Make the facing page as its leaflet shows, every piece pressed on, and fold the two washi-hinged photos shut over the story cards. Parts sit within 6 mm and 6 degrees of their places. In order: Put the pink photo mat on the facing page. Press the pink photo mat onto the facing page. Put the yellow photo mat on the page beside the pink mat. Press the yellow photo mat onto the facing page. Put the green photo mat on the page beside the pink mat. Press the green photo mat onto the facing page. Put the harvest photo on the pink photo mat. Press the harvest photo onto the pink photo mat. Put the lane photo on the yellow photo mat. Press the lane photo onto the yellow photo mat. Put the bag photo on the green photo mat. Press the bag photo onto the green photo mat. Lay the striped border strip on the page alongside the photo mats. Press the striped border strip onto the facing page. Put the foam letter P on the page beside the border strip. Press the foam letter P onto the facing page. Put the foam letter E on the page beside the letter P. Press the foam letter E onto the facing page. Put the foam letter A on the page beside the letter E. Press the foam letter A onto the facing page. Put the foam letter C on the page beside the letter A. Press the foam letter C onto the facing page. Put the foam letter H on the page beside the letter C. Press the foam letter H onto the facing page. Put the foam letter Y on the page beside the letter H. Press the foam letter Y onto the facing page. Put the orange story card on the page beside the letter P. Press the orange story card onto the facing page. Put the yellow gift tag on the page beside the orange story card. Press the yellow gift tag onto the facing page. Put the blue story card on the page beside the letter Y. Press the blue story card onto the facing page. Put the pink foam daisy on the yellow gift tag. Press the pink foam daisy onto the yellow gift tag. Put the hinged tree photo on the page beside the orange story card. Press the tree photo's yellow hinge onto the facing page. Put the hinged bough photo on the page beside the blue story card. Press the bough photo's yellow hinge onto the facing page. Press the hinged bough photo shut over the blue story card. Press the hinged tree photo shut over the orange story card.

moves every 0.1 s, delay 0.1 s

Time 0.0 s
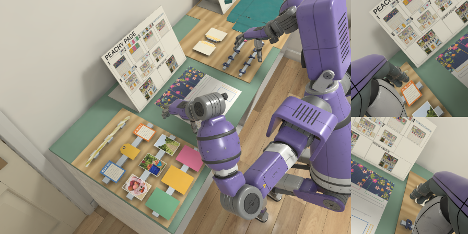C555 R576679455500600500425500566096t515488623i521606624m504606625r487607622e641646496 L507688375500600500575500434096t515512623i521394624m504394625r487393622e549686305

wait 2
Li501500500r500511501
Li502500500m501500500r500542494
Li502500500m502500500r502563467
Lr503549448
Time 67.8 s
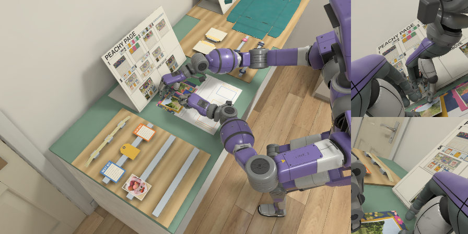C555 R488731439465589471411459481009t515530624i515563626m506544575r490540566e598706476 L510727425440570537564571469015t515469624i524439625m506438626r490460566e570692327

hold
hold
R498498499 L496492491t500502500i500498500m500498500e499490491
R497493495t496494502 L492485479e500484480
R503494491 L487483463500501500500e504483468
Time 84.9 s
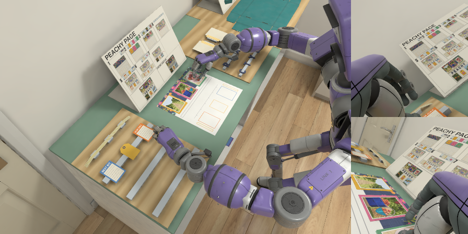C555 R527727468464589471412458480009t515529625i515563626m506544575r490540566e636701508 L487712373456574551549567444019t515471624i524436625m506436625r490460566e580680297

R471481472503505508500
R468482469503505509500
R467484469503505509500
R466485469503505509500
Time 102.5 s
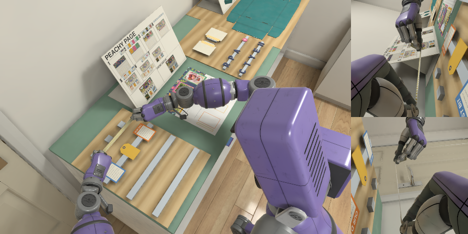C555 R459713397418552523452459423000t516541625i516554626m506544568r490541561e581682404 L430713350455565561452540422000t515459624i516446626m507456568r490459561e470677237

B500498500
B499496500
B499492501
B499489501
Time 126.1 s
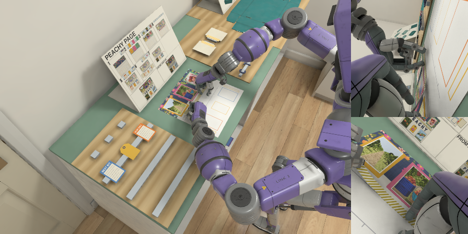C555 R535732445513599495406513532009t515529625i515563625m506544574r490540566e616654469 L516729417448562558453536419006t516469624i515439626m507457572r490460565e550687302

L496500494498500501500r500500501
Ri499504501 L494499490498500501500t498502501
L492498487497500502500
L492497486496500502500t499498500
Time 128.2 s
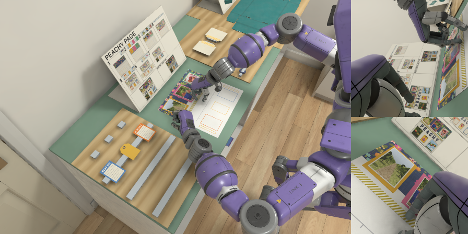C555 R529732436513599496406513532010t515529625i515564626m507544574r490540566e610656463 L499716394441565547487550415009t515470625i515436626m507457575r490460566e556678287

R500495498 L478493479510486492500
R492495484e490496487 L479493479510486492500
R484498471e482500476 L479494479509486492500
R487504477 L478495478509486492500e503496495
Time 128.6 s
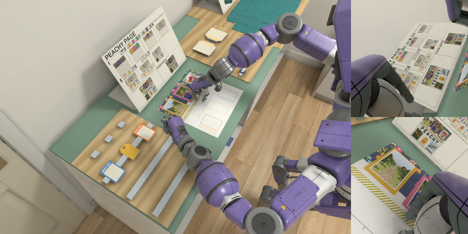C555 R528731433513599495406514532010t515529625i515564626m507544574r490540566e609655461 L490713385440566544511562422009t515470625i515436626m507457575r490460566e560680283

R495508492 L478495479509486492500
R500507501 L479495479510486492500
R501503501i500501500 L479497479509486492500
R501499500 L478499478509486492500
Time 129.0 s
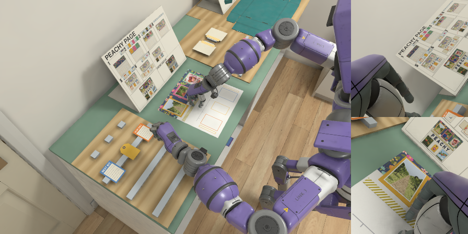C555 R525732427513599495406513532009t515529625i515563626m507544574r490540566e605657456 L481710376439568541534569436009t515470625i515436626m507457575r490460566e561679281

R500495498 L478499479509486492500
R492495484 L482501482509486492500
R484498472 L487502487509486492500
R487504476 L492503492506491495500
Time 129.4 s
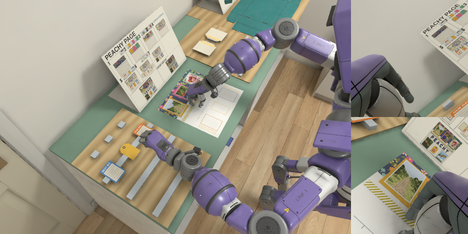C555 R524731427513599496406514532010t515529625i515564626m507544574r490540566e604656454 L473710368439570539551571452009t515470625i515436626m507457575r490460566e561679281

R495508491e493503489
R500507500
R501503500
R501499500
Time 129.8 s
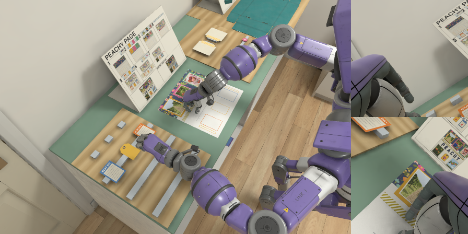C555 R520732419513599496406514532009t515529625i515563625m506544574r490540566e600658448 L470711365440570537560571463009t515470625i515436626m507457575r490460566e561679281

R499495498
R491494484e494509489
R484497471e488522478
R488505476e490524482
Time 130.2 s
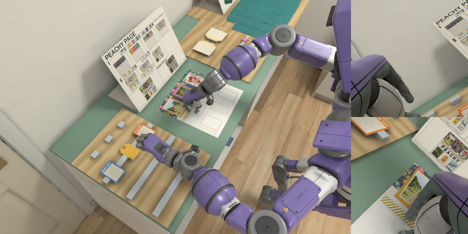C555 R519731417513599495406514532010t515529625i515564626m506544574r490540566e599659447 L470711365440570537560571463009t515470625i515436626m507457575r490460566e561679281

R495509492e496516493
R500507500
R501503501
R501499501 L500501500
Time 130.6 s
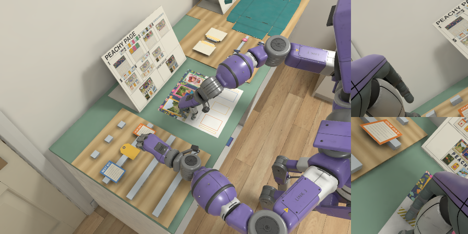C555 R515732410513599496406514532009t515529625i516563625m506544574r490540566e597666442 L470711365440570537560571463009t515470625i515436626m507457575r490460566e561679281

R501493501e501501503
R502485504i499501500e504500508
R504481507e505499511
R503486506
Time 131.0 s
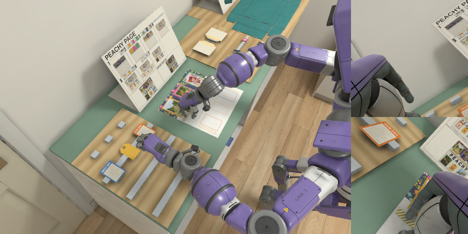C555 R516729411513599495406514532010t515529625i515564626m506544574r490540566e598666443 L470711365440570537560571463009t515470625i515436626m507457575r490460566e561679281

R501495502
R500499500
hold
hold
Lt500505501i500493501m499500504
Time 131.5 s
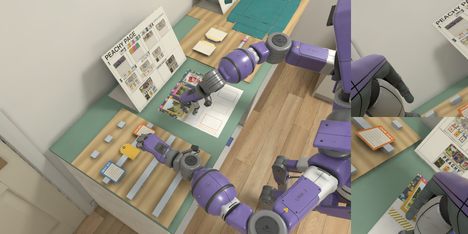C555 R517726412513599496406514532010t515529625i515564625m506544574r490540566e598665445 L470711365440570537560571463009t515470625i515436626m507457575r490460566e561679281

Lt500517502i500480502m499496521
Lt500531501i502469501m498475542
Lt500534498i505469498m498452544
Lt500525496i506479496m501444526
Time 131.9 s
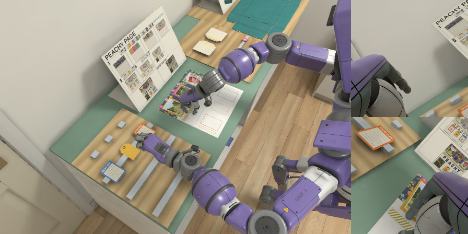C555 R517726412513599496406514532010t515529625i515564625m506544574r490540566e598665445 L470711365440570537560571463052t515494627i516409628m504444610r490460566e561679281

Li506490497m502465507
Lm502482499
hold
R501499501t500498500i500502500 Lt500498501i501500500m500503500
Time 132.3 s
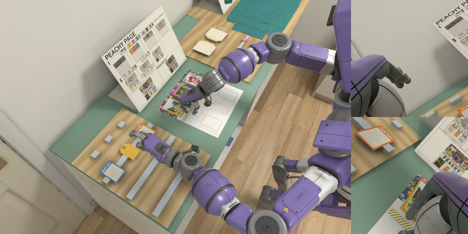C555 R517726412513599496406514532010t515529625i515564625m506544574r490540566e598665445 L470711365440570537560571463096t515512623i523398626m506396625r490460566e561679281

R504493509500501500500t500492500i500508500 L499500502t500492501i501506500m500511500
R509487520500502501500t500487500i500513500 L499500505t500489501i500509499m500512500
R515486533501503501500t500490500 L499500507t500487501i500508499m500512500
R520488543501504501500 L498500508i500508499m500512500
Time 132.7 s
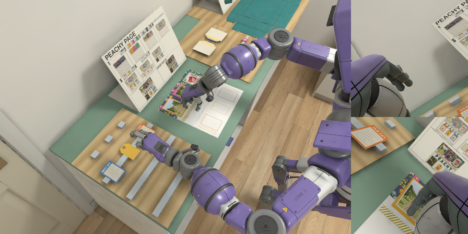C555 R519722418512599496407513534024t515520625i515574625m506544574r490540566e600664449 L470711366440571537560571463082t515504624i523407626m506407625r490460566e560679282

R522491546500504501500e525491536 L497499508i500511500m500512500
R522493547500504501500 L498500508t500497498i500512500m500512500
R522495548501504501500 L498500508t500492499i500512500m500512500
R523496549501504501500 L498500509t500490500i500512500m500512500
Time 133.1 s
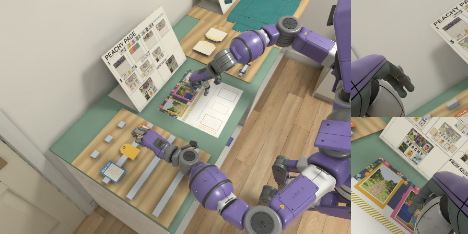C555 R528719438510599496409510539029t515517625i515577625m506544574r490540566e611660465 L469711370440571537560571463058t515495624i523420625m506422625r490460566e559680284

R523497548501504501500e530497527 L498500509t500488500i500512500m500511500
R523498548501504501500e532497525 L498500509t500489500i500507500m500505500
R523498547501504501500e531499522 L498500508t500489500i500505500m500504500
R522498548501504501500e532499520 L498499508500499500500t500489500i500503500
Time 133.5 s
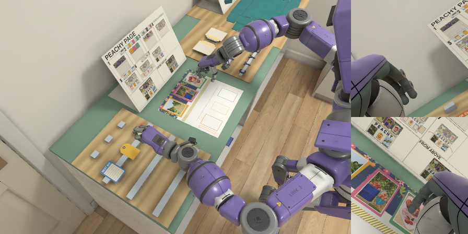C555 R538717458507600497411508545029t515517625i515577625m506544574r490540566e624660477 L468711373440570537560571463032t515481624i523433625m506434625r490460566e557681287

R522500548501504501500 L498500508t500499500m500503500
R522500548500505501500 L498500508t500498499i500504499m500503499r500500498
R523500548500505501500 L498500509t500496500i500501500m501500500r500500501
R523500549501504501500e530502512 L498500509t500494499i500501499m500501499r500500499
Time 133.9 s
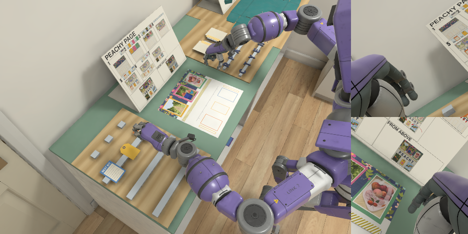C555 R547717478505600497414506551029t515517625i515577625m506544574r490540566e637660485 L467711377439571537560571463023t515475624i524437625m506437625r490460565e555682290

R523501549501504501500e529502510 L498500505r500500498
R522501548501504502500e525501508 Lt500501500i500499500m500499500r500500501
R522502547501504502500 Lt500498500i500501501m500500501r500500501
R523503548501504501500 Lm500501500r500500499
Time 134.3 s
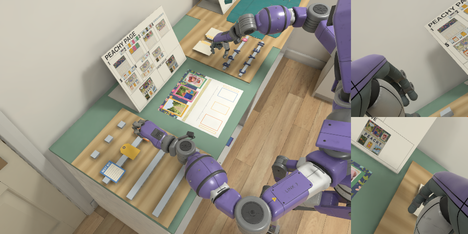C555 R556717499503600498417503556029t515517625i515577625m506544574r490540566e649662489 L467711379439571537560571463019t515471624i524436625m506437625r490460565e554682292

R523505548501504501500 Li500501500m500501500r500500497
R522506547501504502500 Lt500502501i500498500m500498500r500500501
R518507538501504501500 Lt500502501
R514508528501503501500
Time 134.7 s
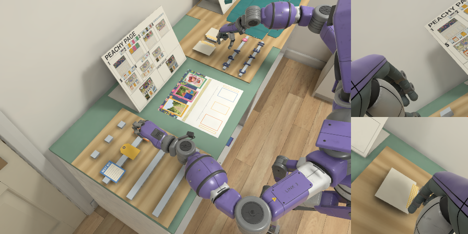C555 R566719519501600499420501560029t515517625i515578625m506544574r490540566e658664491 L467711379439571537560571463018t515470624i524436625m506436625r490460565e554682292

R507506515
hold
R500500501
hold
B499501500
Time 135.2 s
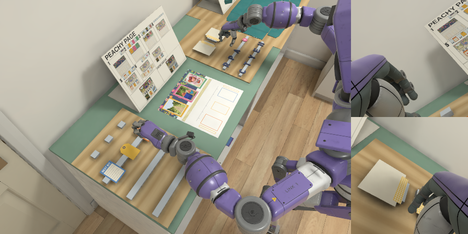C555 R568721525500600500421500562029t515517625i515578625m506544574r490540566e660666492 L467711378439571537560571463020t515470625i524435625m506435625r490460566e554682292

B495505500
R500500499 B487513500
B478522499
B472527499
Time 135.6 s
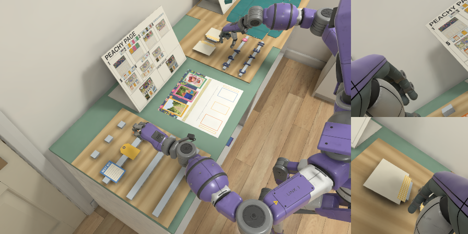C555 R569722521500600499421501562029t515517625i515578625m506544574r490540566e661666488 L468711375439571536560571463020t515470625i524435625m506435625r490460566e555682289

B472527499
B476524499
B484516499
B493507500
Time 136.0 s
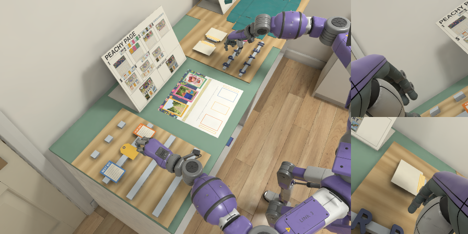C555 R574721505500600500422500562029t515517625i515578625m506544574r490540566e665666473 L472711359439570537560571463020t515470625i524435625m506435625r490460566e558682274

hold
hold
hold
hold
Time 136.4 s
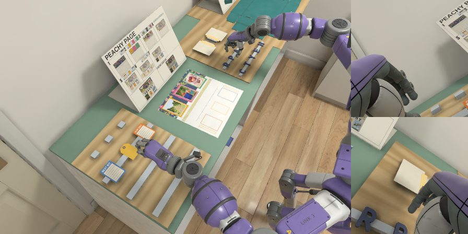C555 R574722504500600500422500562029t515517625i515578625m506544574r490540566e666666471 L472711359440571537560571463020t515470625i524435625m506435625r490460566e559682271

hold
hold
hold
R501508500
R502516500
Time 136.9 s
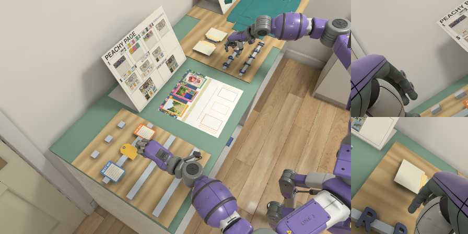C555 R574722504500600500422500562029t515517625i515578625m506544574r490540566e666666471 L472711358440571537560571463020t515470625i524435625m506435625r490460566e559682271

R502519501
R501517501
R500511500
R500506500
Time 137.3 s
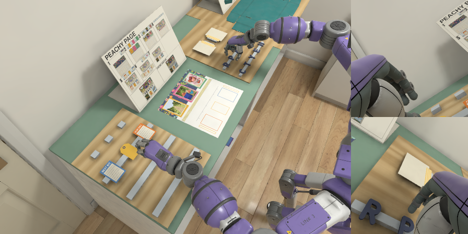C555 R574728504500600500421500562029t515517625i515578625m506544574r490540566e666669471 L472711358440571537560571463020t515470625i524435625m506435625r490460566e559682271

R500503500
hold
hold
Rt500507500i500495500
